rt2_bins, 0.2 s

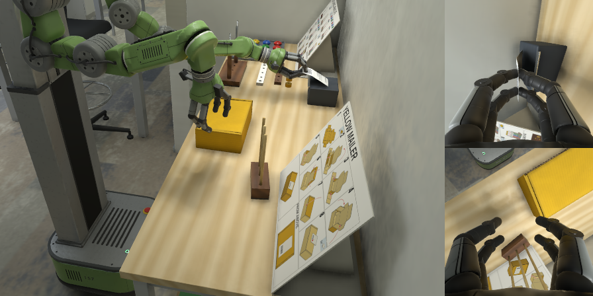R 537 -210 1022, 9 23 -97, 45 86 25, 56, tips 19 -36 147, 18 36 147, -18 37 147, -18 -36 147. L 790 314 969, 95 6 -30, -30 -2 -95, 0, tips 19 3 145, 18 -7 145, -18 -6 146, -18 4 145. Base. Camera 737 -1128 1583, -15 80 -58, 98 19 2

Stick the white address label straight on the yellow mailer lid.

0 128 128 128 128 128 128 141 128 128 128 128 128 128 128 128 128 128 128 128 111 113 141 128 128 128 255 128 128 128 128 128 128 128 127 129 128 128 128 128 128 128
